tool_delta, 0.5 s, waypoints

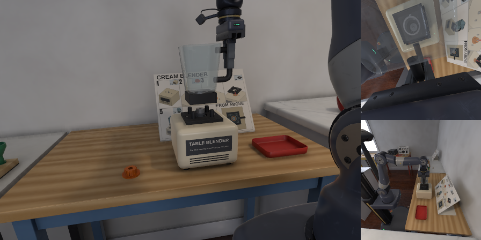R 151 32 669, 0 100 0, -15 1 99, 18. Camera 335, -2 29 96, 100 5 0

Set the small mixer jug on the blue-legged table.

R625541507500502500482
